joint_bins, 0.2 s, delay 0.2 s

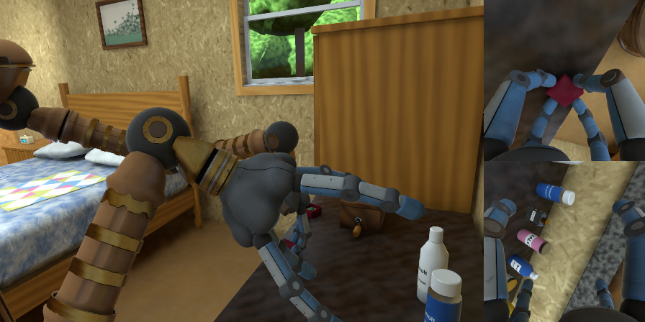R joints -104 -42 119 138 18 -98 66, 660 -492 238, 77 -33 -54, 22 -67 71, 195, tips 0 -110 179, 109 0 179, 0 109 179, -109 0 179. L joints 2 62 -60 73 52 -106 80, 736 -101 21, 0 0 -100, -92 -39 0, 46, tips 0 34 179, 33 0 179, 0 -32 179, -33 0 179. Torso joints 191. Camera 425 -836 473, 26 93 -27, 96 -29 -7

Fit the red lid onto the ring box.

128 128 128 128 128 128 128 255 128 128 128 128 128 128 128 128 128 128 128 128 128 129 129 130 129 125 129 38 128 128 128 129 128 128 128 128 128 128 128 128 128
